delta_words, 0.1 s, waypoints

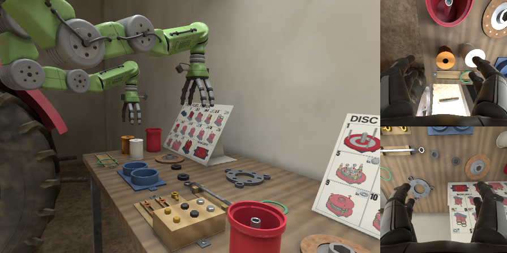R 25 29 888, 0 100 0, -55 0 84, 126, tips 18 -74 147, 18 74 147, -18 74 147, -18 -74 147. L -300 137 1153, -1 100 -1, 55 0 -84, 114, tips 18 65 147, 18 -65 147, -18 -65 147, -18 65 147. Base. Camera 1109, 0 14 99, 100 -2 0

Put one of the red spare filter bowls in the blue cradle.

R right 0 tipaway 0 L right 37 down 6 away 26 tipaway 1 tipright 1 close 16t500489501i500514502m500514502r500486502 B500500500
